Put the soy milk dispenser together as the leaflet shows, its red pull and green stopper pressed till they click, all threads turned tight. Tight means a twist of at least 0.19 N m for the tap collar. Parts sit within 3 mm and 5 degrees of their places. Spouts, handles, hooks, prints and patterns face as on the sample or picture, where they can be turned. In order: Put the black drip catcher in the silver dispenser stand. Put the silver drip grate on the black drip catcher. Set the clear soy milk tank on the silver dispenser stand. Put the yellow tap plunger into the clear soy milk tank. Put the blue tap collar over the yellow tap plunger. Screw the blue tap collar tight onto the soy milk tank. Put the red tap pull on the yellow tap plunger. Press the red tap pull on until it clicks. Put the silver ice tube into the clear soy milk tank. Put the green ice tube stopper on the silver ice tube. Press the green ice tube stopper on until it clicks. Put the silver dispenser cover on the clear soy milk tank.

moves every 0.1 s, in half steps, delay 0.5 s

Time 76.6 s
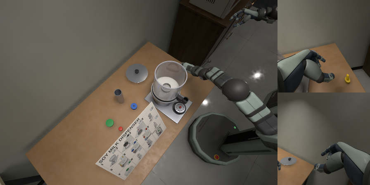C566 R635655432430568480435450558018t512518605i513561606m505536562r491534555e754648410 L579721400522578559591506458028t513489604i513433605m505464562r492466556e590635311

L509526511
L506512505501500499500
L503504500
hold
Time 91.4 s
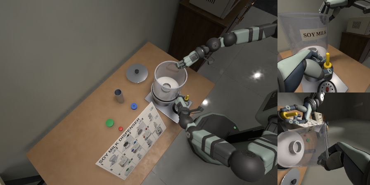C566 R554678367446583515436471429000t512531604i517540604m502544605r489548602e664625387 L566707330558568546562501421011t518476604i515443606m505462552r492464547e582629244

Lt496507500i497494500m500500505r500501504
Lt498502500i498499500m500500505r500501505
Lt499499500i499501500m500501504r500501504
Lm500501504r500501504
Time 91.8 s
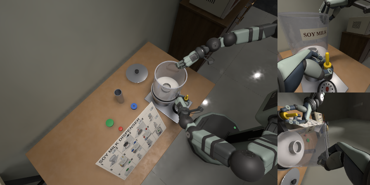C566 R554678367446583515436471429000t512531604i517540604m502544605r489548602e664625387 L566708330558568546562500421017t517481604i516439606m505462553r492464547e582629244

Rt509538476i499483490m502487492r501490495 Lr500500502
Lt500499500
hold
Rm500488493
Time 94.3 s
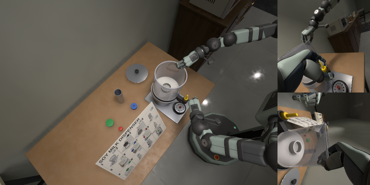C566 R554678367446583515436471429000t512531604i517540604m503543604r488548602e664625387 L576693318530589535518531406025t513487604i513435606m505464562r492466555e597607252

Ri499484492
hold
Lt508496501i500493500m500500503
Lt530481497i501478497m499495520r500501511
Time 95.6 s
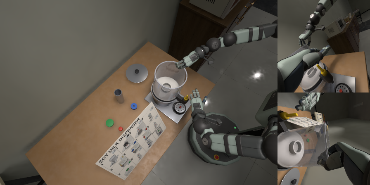C566 R554678367446583515436471429000t512531604i517540604m503543604r488548602e664625387 L577693320527589536514534407025t553417565i521384586m505375589r486388591e596607254

L516512507497510497500e488514486
L523516511497514497500e482522478
L529520513498518496500e478530471
L534518516497524494500e475540465
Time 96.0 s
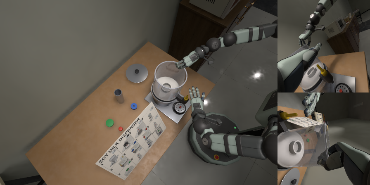C566 R554678367446583515436471429000t512531604i517540604m503544604r488548602e664625387 L577694320527589536512534407025t548413562i522380582m504371585r486379582e596607254

L537512516498528496500e475548460
L539504514500528497500e475554454
L536494512503528497500e477562451
L533484506504528498500e480568451
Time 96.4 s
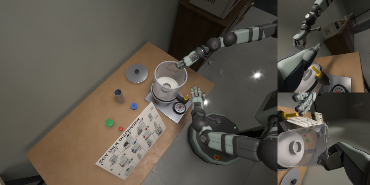C566 R554678367446583515436471429000t512531604i517540604m503543604r488548602e664625387 L581697322533589531504532405025t547413562i522380582m504371585r486378582e593611250

L527474498506528500500e486572451
Rm502488493r502489494 L520464491507524498500e490572452
L512458481508520497500e494572456
L506456473510516498500e502568460
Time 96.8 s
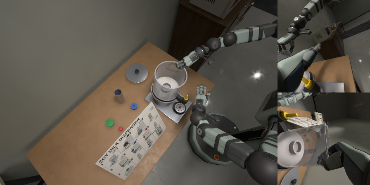C566 R554678367446583515436471429000t512531604i517540604m503543604r488548602e664625387 L589698325542588524485532406025t547413562i522380582m504371585r486378582e588623240

L503456467510512498500e506562467
L502458463508510497500e508556471
L502464463506508497500e506546476
L502472466506504497500e509542484
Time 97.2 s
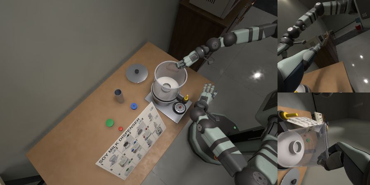C566 R554678367446583515436471429000t512531604i517540604m502543604r489548602e664625387 L593691323547586521469538413025t547413562i522380582m504371585r486378582e586639228

Rt508538475i499485491m503487492r502490495 L501478473506502497500
L501486482
L503492491
Rt508538476m501488493
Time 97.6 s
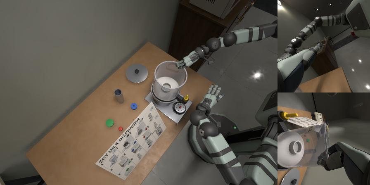C566 R554678367446583515436471429000t512531604i517540604m501543604r489548602e664625387 L594682316551583523463545418025t547413562i522380582m504371585r486378582e588652221

hold
hold
hold
hold
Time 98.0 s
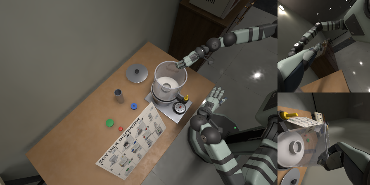C566 R554678367446583515436471429000t512532603i517541604m504544605r489549602e664625387 L593679312552582525464548420025t547413562i522380582m504371585r486378582e590657219

L501500499
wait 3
L480520525507490507500
L458542551513478515500
L448554564512472519500
L445556567513470521500
L445556567513470521500
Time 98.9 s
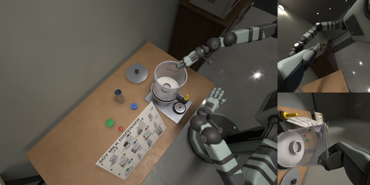C566 R554678367446583515436471429000t512532603i517541604m504544605r489549602e664625387 L593679312552582525463547420025t547413562i522380582m504371585r486378582e589657219

L447554565512470519500
L455548556510472518500e476492538
L464540543508478515500e478500535
L479528525506486511500
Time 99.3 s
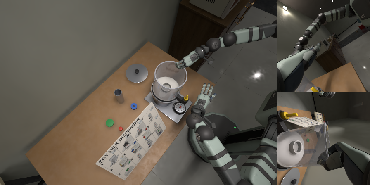C566 R554678367446583515436471429000t512532603i517541604m504544605r489549602e664625387 L582690325535585540472550418025t547413562i522380582m504371585r486378582e587653223

L493518510504492507500
L501508501
L503502500
hold
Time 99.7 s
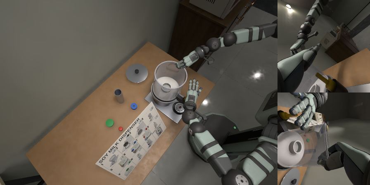C566 R554678367446583515436471429000t512532604i517541604m504544605r489549602e664625387 L571701337515585550481553417025t547413562i522380582m504371585r486378582e582651230

hold
hold
R501504499 L501510501
R501506499 L500524500
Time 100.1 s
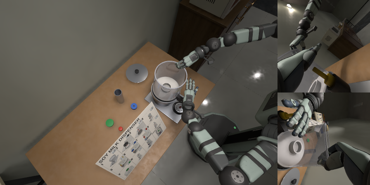C566 R554678367446583515436471429000t512532604i517541604m504544605r489549602e664625387 L570704338511584552483554417025t547413562i522380582m504371585r486378582e581651231

R501510499 L500528500
R501514499 L500528500
L500528500
L500528500
L500530500
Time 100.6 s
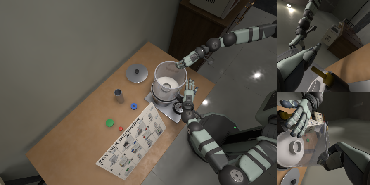C566 R554679367446583515436471429000t512532603i517541604m504544605r489549602e664625387 L569706339511584552483553417025t547413562i522380582m504371585r486378582e580652232

L501530499
L501530501
L501526501
L501522499
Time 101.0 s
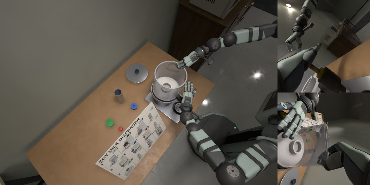C566 R554679367445582515436470429000t512532603i517541604m504544605r489549602e664626387 L569712339511584552482554417025t547413562i522380582m504371585r486378582e579653235

hold
hold
Rt510537476r502489494
hold
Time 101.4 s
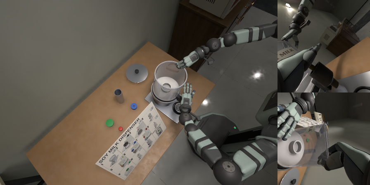C566 R554679367445582515436470429000t512532603i517541604m504544605r489549602e663626387 L569717339510584553482554418025t547413562i522380582m504371585r486378582e578654237

hold
R500512497t507529485i500488494m501490495r500492496 L501508499
R500510497t502511496i500496498m500497498r500497499 L501494499
R500508497t500499500i501500500m499500500r500501500 L501458496
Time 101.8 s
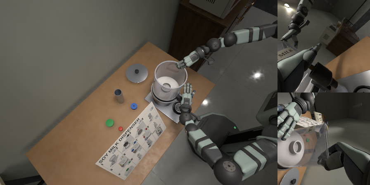C566 R554679367445582515436470429000t512532603i517541604m504544605r489549602e663626387 L569717339509585552481553417025t547413562i522380582m504371585r486378582e578653237

Ri501501500m498501500 L502418489
Rt501500500m500501500r500501500 L509396476504500501500
Rt501501500i500501500m500502500r500501500 L516394463506500503500
Rt501499499i500503500m500503500r500503500 L517394456507502501500
Rt502495499i500509500m499507500r500507500 L517396453506504500500
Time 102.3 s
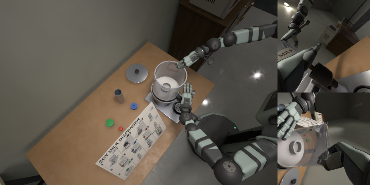C566 R554679368445582515436470429000t511531604i516542604m505544605r489549602e664626387 L569716339510585551482552417025t547413562i522380582m504371585r486378582e579653235

Rt502491500i500513501m500510501r500510500 L516398454506504500500
Rt502487500i500515501m500512500r500511500 L516404454506504500500
Rt501492501i501511501m500510500r500509500 L514420459504506498500
Rt500497501r500504500 L510436466503508497500e504498493
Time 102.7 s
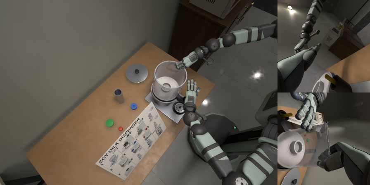C566 R554680367446583515436470430004t511528604i517543604m504546605r489551602e664626387 L571694333510583555482555419025t547413562i522380582m504371585r486378582e588656221

L506458476e503490494
R503492500i500501500r500498500 L504478484501504499500e503494497
R504456501i500501500 L504490493501504499500
R510416504499502501500
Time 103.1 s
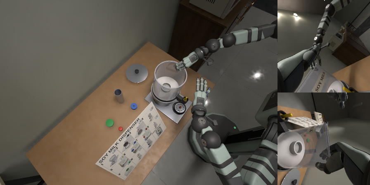C566 R554680367446583514436470430027t513518604i517557605m504557605r489562602e664626387 L573672323511580559480560422025t547413562i522380582m504371585r486378582e592665216

R532412519492510500500
R555432535484516499500
R561456541482516499500
R553474537484514499500
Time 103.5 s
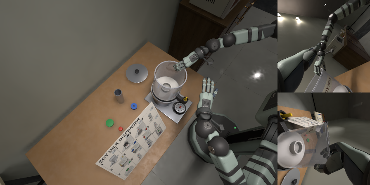C566 R554678367446583515436470430032t513517605i518561605m504562605r489564602e664624386 L574664318515579559478561424025t547413562i522380582m504371585r486378582e593664215

R536486526490510499500
R520492514494506500500
R510498504
hold
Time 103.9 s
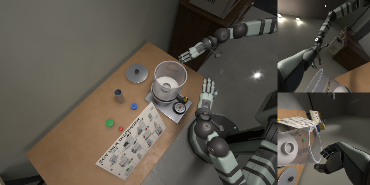C566 R563661374447584512429464439032t513517605i518562605m504562605r489563602e675615390 L575664318516579559478561424025t547413562i522380582m504371585r486378582e593664215

hold
R504498501
hold
hold
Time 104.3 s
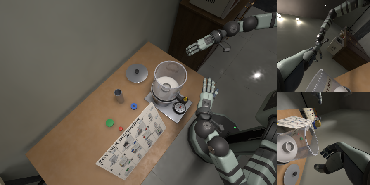C566 R567659377448585510426461445032t513517605i518562605m504562605r489563602e681614393 L574664318516579559478561424025t547413562i522380582m504371585r486378582e593664215

Lt503502501i500501501
Lt514514508i500508508m500506505r500507507
Lt518537523i499518516m501518514r501540519
L503498500t503560535i498524518m501527517r504576504
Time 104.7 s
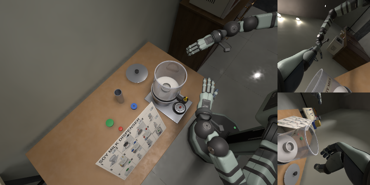C566 R568659378448585510426462445032t513517605i518562605m504562605r489563602e681614393 L574664318516579559478561424025t547413562i522380582m504371585r486378582e593664215

Lt469575535i498523515m501532514r506576471
Lt450566520r505546455
Lt458539506
Lt477520498m500504500
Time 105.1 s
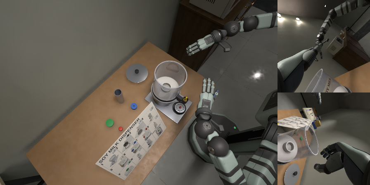C566 R568659378448585511426462445032t513517605i518562605m504562605r489563602e681614393 L574664318516579559478561424030t559426571i522388590m504378592r486390592e593664215

Lt491508498
B501502499
B506507497
B512515493
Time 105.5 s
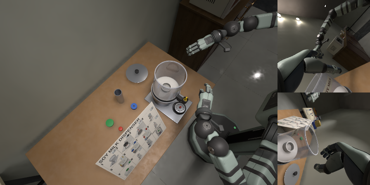C566 R568659377448585511426462445032t513517605i518562605m504562605r489563602e681614393 L574664318516579559478561424081t522503605i520410604m505409606r492466559e593664215

B519523490
B524530487
B530536484
B534542481
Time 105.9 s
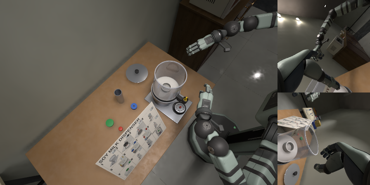C566 R567659378448585511426461445032t513517605i518562605m504562605r489563602e680614393 L574664318516579559477561424081t513511603i520411604m505411605r492466556e591664215

B538546479
B540549477
B542551476
B543552476
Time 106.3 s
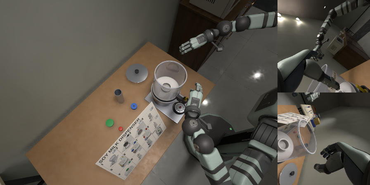C566 R554660380449585513424462448032t513517605i518562605m504562605r489563602e667614391 L558664321518579558474561425081t513511603i520411604m505411605r492466556e572663217

B543551477
B542550477
B539547478
B536543480
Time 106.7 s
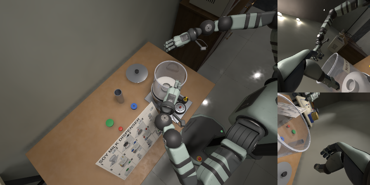C566 R533659386450585516420462454032t513517605i518562605m504562605r489563602e647614388 L533664326522579557469561427081t513511603i520411604m505411605r492466556e540664221

B532539482
B527533485
B521527488
B516520491
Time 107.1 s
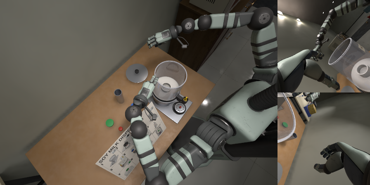C566 R508660394451585520417462460032t513517605i518562605m504562605r489563602e625614388 L504665334527579555464561430081t513511603i520411604m505411605r492466556e506664229

B510512494
hold
hold
hold
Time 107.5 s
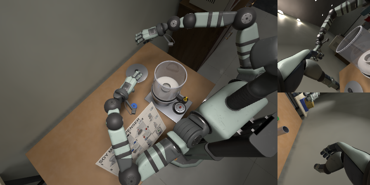C566 R496660399452585522415462463032t513517605i518562605m504562605r489563602e611614388 L489665339529579554461561431081t513511603i520411604m505411605r492466556e484664235

hold
hold
hold
hold
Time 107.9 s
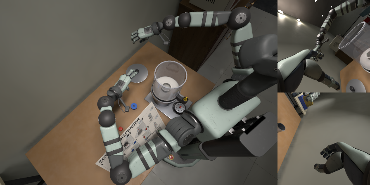C566 R494659400452585522415461464032t513517605i518562605m504562605r489563602e608613388 L487664341529579554460561432081t513511603i520411604m505411605r492466556e480664236

hold
hold
hold
R538498515494508503500 L499538497494504503500t500497501i500505501m500502500
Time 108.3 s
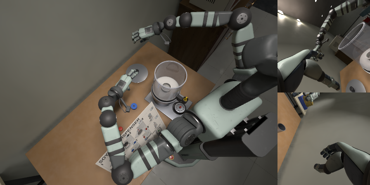C566 R494660400452585523415462464032t513517605i518562605m504562605r489563602e608614388 L486664341530579554460561432081t513511603i520411604m505411605r492466556e480664236

R574496528485516505500 L497578494487506506500t500493501i500508501m500506500
R594494537482518508500 L499596493485508510500t500490501i500510501m500509500
R600496538481518510500 L499598493485508510500t500494500i500505500m500511500
R598496537482518511500 L498600492485508510500t500495500i500505500m500505500
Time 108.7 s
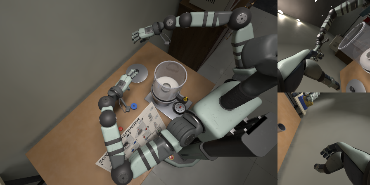C566 R495659400452585522415461465032t513517605i518562605m504562605r489563602e608614388 L486665341529579553460561432081t513511603i520411604m505411605r492466556e480664236

R595496535482518511500 L496602491485508510500i500501500m500501500
R595496535484518512500 L495602493484508512500t500493501i500503500m500502500r500500499
R596496538486518513500e598536505 L495600493484508512500t500498500i500501500m500502500r500500499
R598496537486516513500 L498600492485508510500t500495500i500503500m500503500
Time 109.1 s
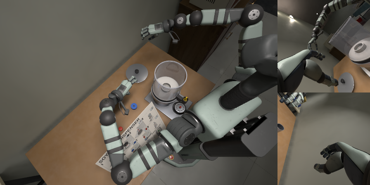C566 R512659408450585518414453481032t513517605i518562605m504562605r489563602e626613392 L485684339527586543453551428069t513502604i520421605m505420605r492466556e480664237

R598496537486516513500 L498600492487506511500t500487500i500507501m500507500r500500498
R597498536488516514500 L497600494486506513500t500501500i501500500m500501500r500500501
R595498535489516515500 L498598495486508513500i500498500
R595496535489516515500 L501584498488506509500
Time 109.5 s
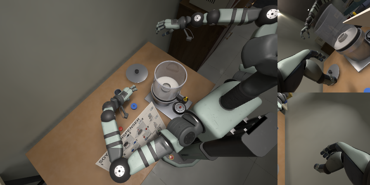C566 R532657416445582516417444499032t513517605i518562605m504562605r489563602e648619394 L484707337523592531445539426061t513497605i520424605m505423605r492466555e478661240

R593498534491516516500e578592480 L503566502492504507500
R580498529492512514500e559596485 L506542501
R562498524494510510500e540574486 L504524500
R540496514497508505500
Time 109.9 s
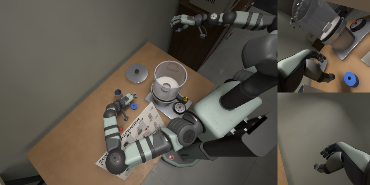C566 R553656425438577516424436514032t513517605i518562605m504562605r489563602e669630391 L483730335516597520438526426056t513494605i520425606m505426605r492466555e473656250

R524498507499504502500 L498502499500500500500
R511498501 L499500497
hold
hold
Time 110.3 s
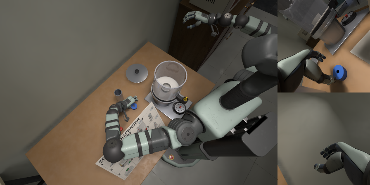C566 R570655432432571518433430525032t513517605i518562605m504562605r489563602e683649387 L483741335514598516435521427060t513497605i520424606m505425605r492466556e471656257

hold
hold
hold
hold
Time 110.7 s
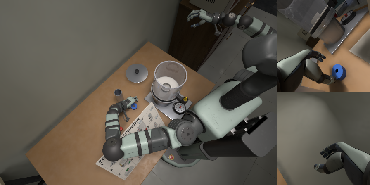C566 R573655433432571519434430527032t513517605i518562605m504562605r489563602e684652386 L483741335514598516435521427060t513497605i520424606m505425605r492466556e471655257

R499498497
L499498497
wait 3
L502518501
L503536502
L503542502
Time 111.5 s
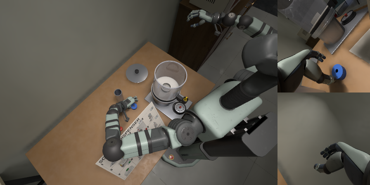C566 R572655433432571519434430527032t513517605i518562605m504562605r489563602e684651386 L483741335514598516435521427060t513497605i520424606m505425605r492466556e471655257

L503542502
L503538502
L502532501
L503518499
hold
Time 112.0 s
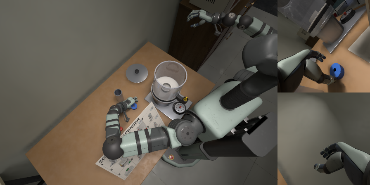C566 R572655433432571519434430527032t513517605i518562605m504562605r489563602e684651386 L483746335514598515435521427060t513497605i520424606m505425605r492466556e470657261

hold
hold
hold
hold
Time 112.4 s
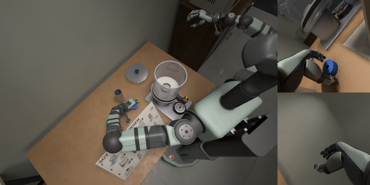C566 R573655433432571519434430527032t513517605i518562605m504562605r489563602e684651386 L484753336514598516435521427061t513498605i520424606m505425605r492466556e469660265

Lt500499500m500502500
Lt500495500i500504500m500505500
hold
Lm500505500
Lt500495500i500504500m500505500
Lt500495500i500504500m500505500
Lt500495500i500504500m500505500
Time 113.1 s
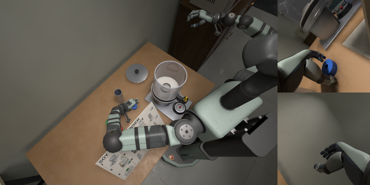C566 R573655433432571519434430527032t513517605i518562605m504562605r489563602e684651386 L484754336513598515435520427060t513498605i520424606m505426605r492466556e469660266

Lt500494500i500504500m500505500
Li500505500m500505500
L501502498t500494500i500505500m500505500
Lt500499500i500505500m501500500
